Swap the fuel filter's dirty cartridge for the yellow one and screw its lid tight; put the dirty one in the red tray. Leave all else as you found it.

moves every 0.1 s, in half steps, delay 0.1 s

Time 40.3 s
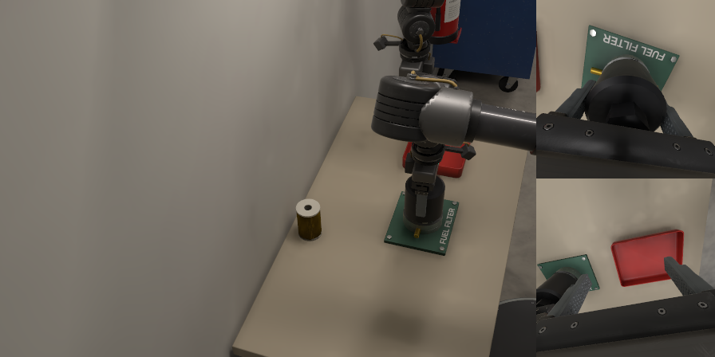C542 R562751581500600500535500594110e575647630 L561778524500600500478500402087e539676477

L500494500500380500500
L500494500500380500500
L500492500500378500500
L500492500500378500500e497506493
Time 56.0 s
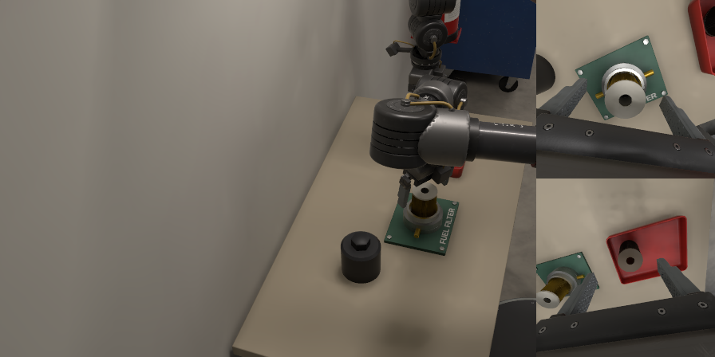C542 R568756579500600500542500591090e572657633 L560774525491598515586500552110e537681468

L435442445493496496500
L413468427490494494500
L404494419488494493500
L403510418488494493500
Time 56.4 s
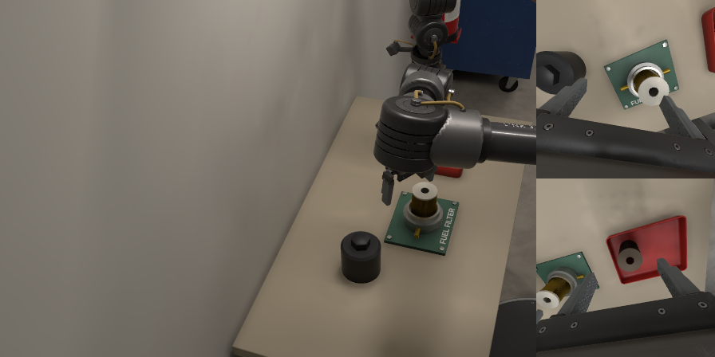C542 R568756579500600500542500591090e572657633 L547762515494599510584500554110e537671455

L405518422490496494500e503504436
L407520423490496494500
L414520430492496495500
L433520442492496495500
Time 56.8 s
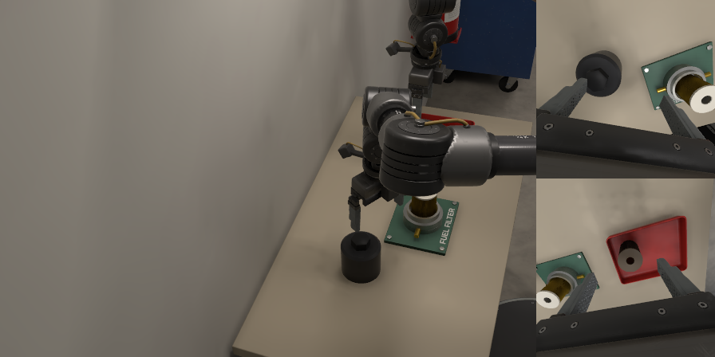C542 R568756579500600500542500591090e572657633 L532765502498600504583500556110e538672443

L455514463
L480506483
hold
hold
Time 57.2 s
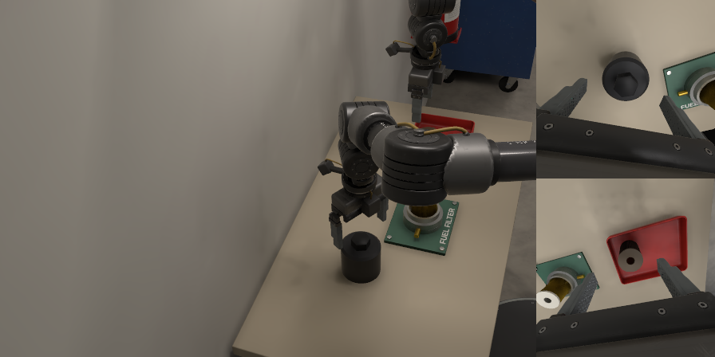C542 R568756579500600500542500591090e572657633 L522768493500600500582499558110e538674440

hold
L500520500
L500540500
L500564500
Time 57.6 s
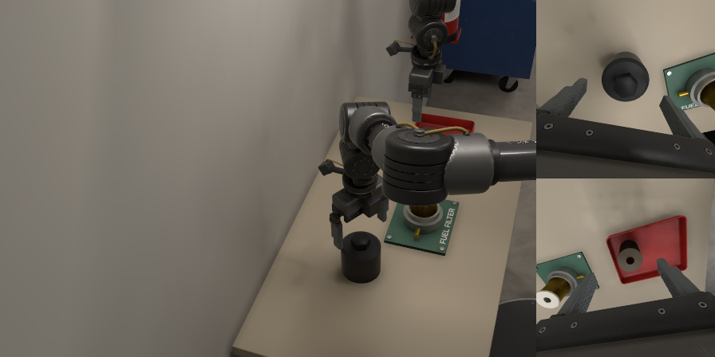C542 R568756579500600500542500591090e572657633 L522770493500600500582500558110e538675440

L500574500e494546510
L500578500
L500572500
L500556500
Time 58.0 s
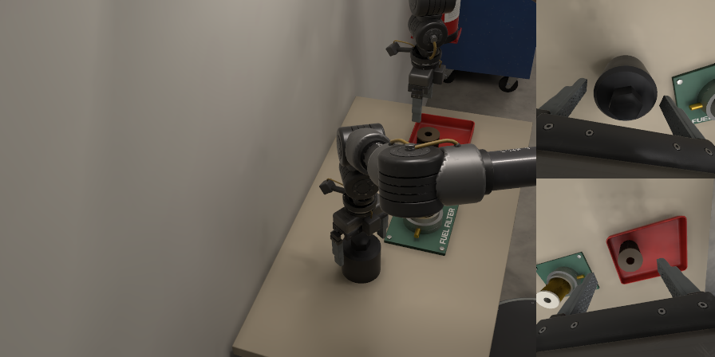C542 R568756579500600500542500591090e572657633 L522783493500600500582500558110e537683442

L502540501
L501520498
L501508498
hold
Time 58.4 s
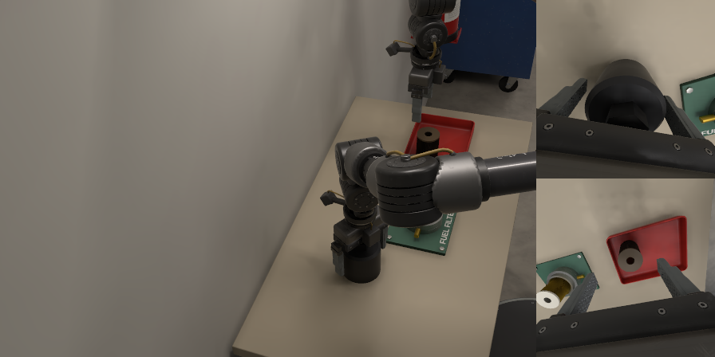C542 R568756579500600500542500591090e572657633 L522790493500600500582500558110e536690443

hold
L500500500500498500460
L500500500500498500460
L500500500500500500460
L502498501500500500460
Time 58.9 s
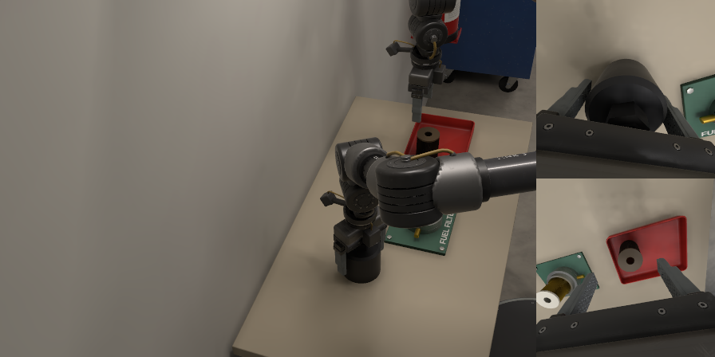C542 R568756579500600500542500591090e572657633 L522790493500600500581500558098e536690443

L502498501500500500490
L500498500500500500490
L500486500500500500490
L500464500
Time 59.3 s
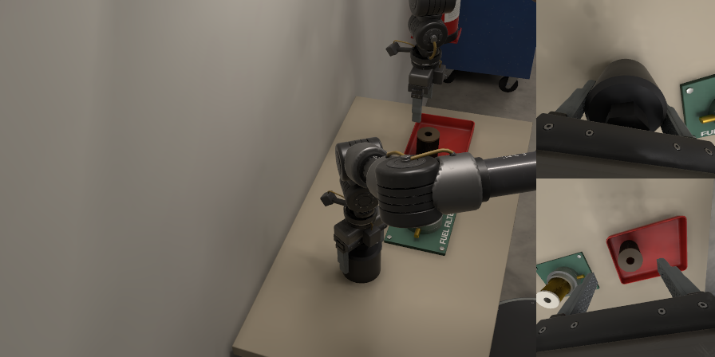C542 R568756579500600500542500591090e572657633 L522790493500600500581500558086e536690443

L503444502
L509436508
L522430518e503446507
L539424532
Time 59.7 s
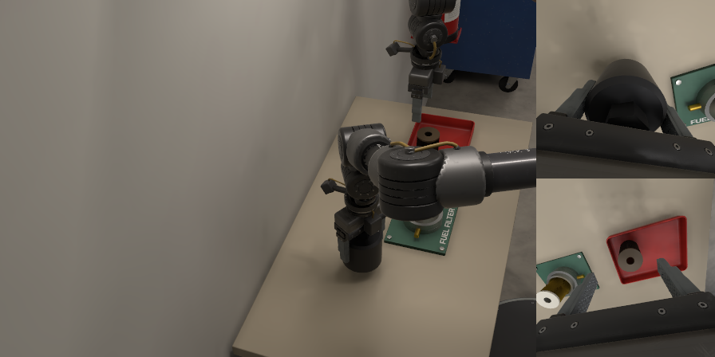C542 R568756579500600500542500591090e572657633 L523780494500600500581500558086e537684441

L555422544
L567424551
L571432556e506438546
L573438557e511432559
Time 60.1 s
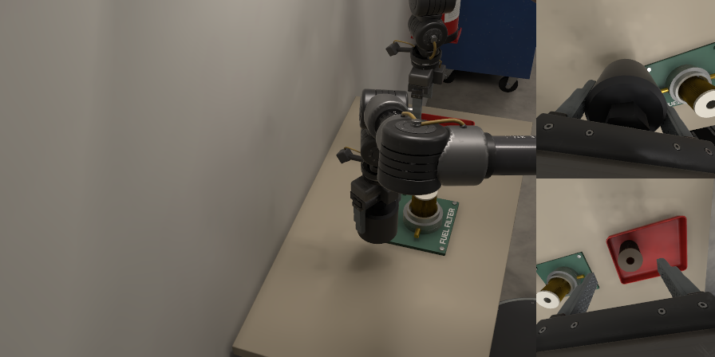C542 R568756579500600500542500591090e572657633 L533766502499600500581500558086e537674445

L578444560e512438564
L580450561e512456564
L584460566e512468571
L585474567
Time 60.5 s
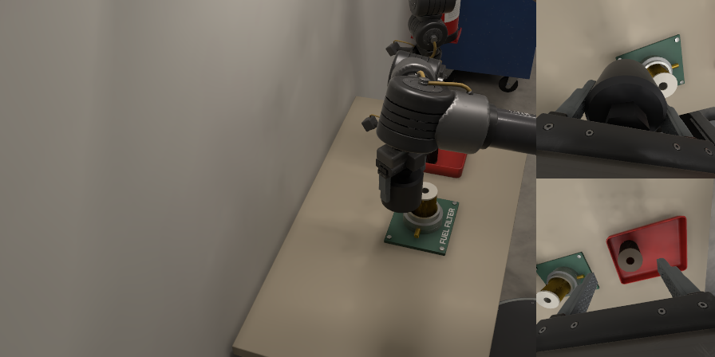C542 R568756579500600500542500591090e572657633 L548756514500600500581500558086e539663457

L574496555
L549518538
L527526521
L510518506
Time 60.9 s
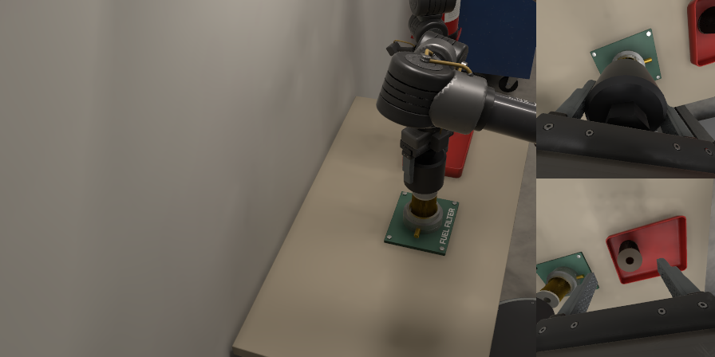C542 R568756580500600500542500591090e572657633 L560755523500600500581500558086e541661470

hold
hold
hold
L500526500
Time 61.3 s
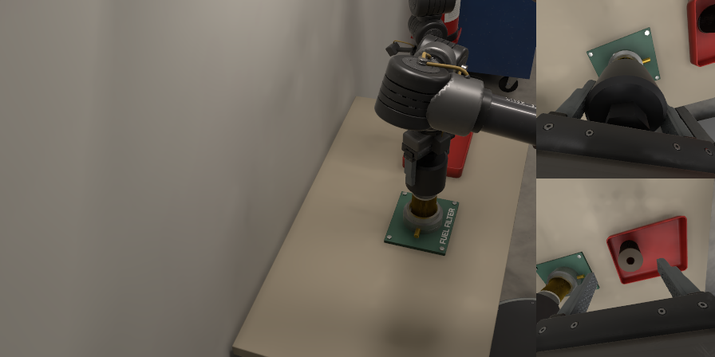C542 R568756579500600500542500591090e572657633 L561757524500600500581500558086e541663472

L500552500
L500578500
L500580500
L500568500e494550513
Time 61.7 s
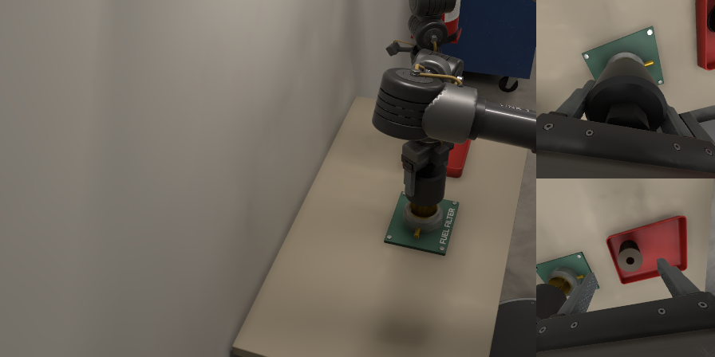C542 R568756579500600500542500591090e572657633 L561765524500600500581500558086e539670473

L500548500
L500528500
L503522499
L500514500
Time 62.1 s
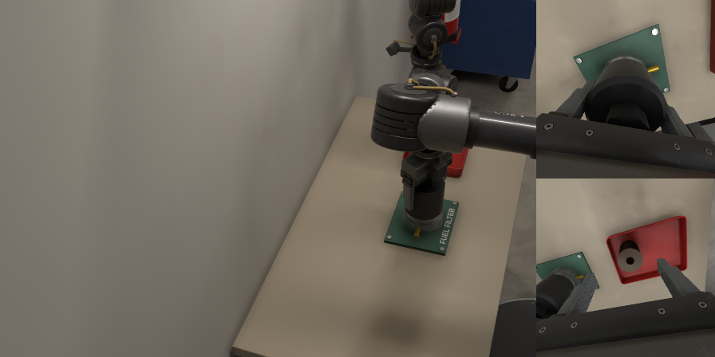C542 R568756579500600500542500591090e572657633 L561777524500600500581500558086e538678475

L500510500
L500506500
hold
hold
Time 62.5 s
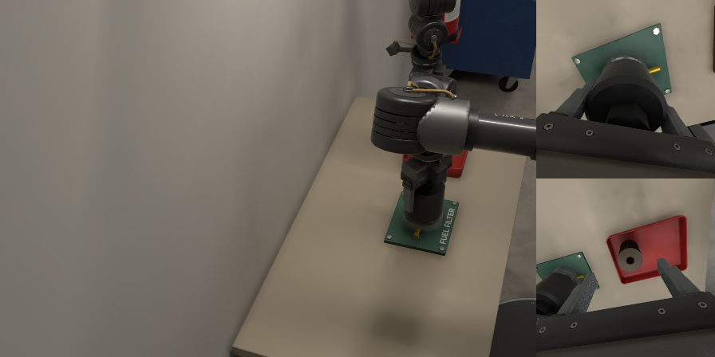C542 R568756579500600500542500591090e572657633 L561778524500600500581500558086e538680475

hold
L500504500500544500500
L500504500500588500500
L500504500500618500500e503484507
L500504500500620500500
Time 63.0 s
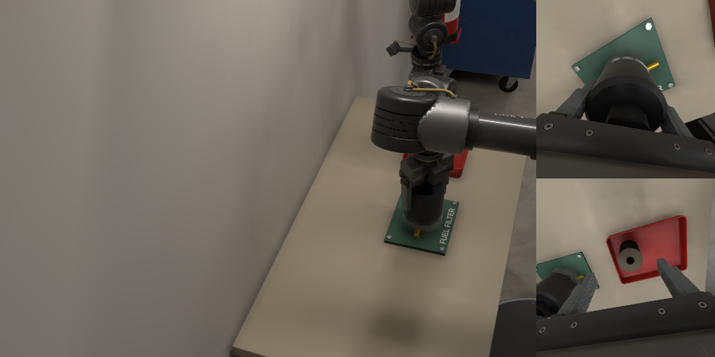C542 R568756579500600500542500591090e572657633 L561778524500600500593500536086e538679475

L500504500500622500500
L500504500500622500500e506484513
L502504501500622500500
L502504501500622500500
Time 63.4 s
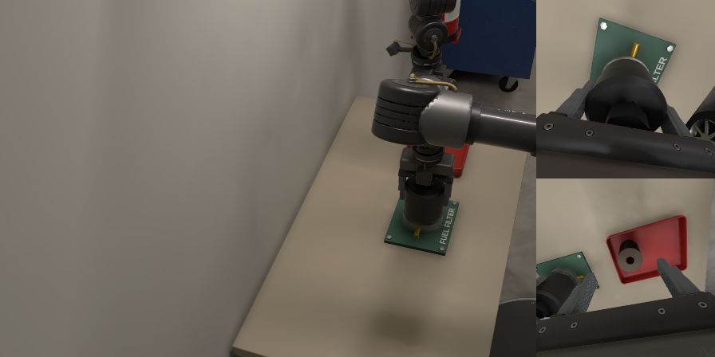C542 R568756579500600500542500591090e572657633 L561778524500600500591500460086e539676477

L502504501500622500500e505482510
L502504501500624500500
L502504501500622500500
L500504500500622500500
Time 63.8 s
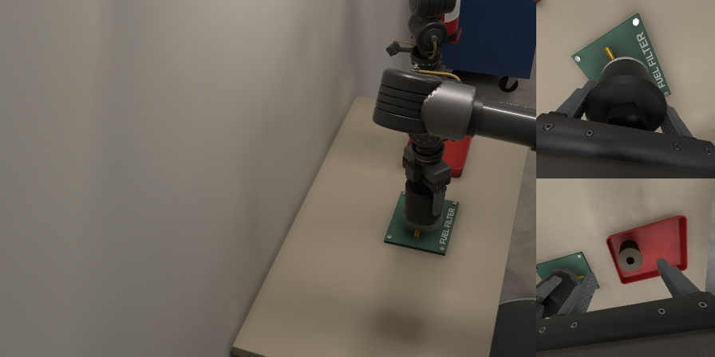C542 R568756579500600500542500591090e572657633 L561778524500600500535500406086e540672479

L500504500500620500500e508484514
L500504500500622500500
L500504500500620500500
L500504500500622500500e508484514
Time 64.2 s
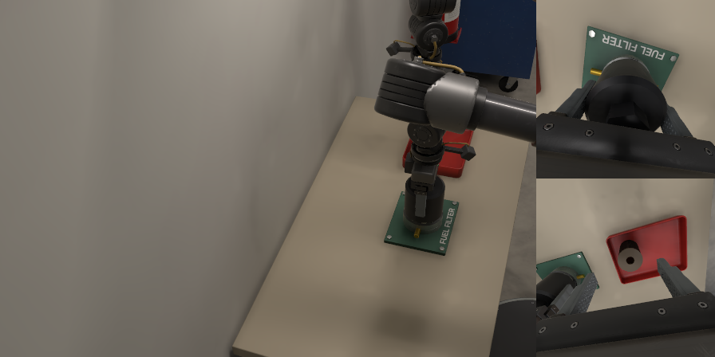C542 R568756579500600500542500591090e572657633 L561778524500600500457500409086e542669481

L500504500500622500500
L500504500500622500500
L500504500500622500500e500500500
L500504500500622500500
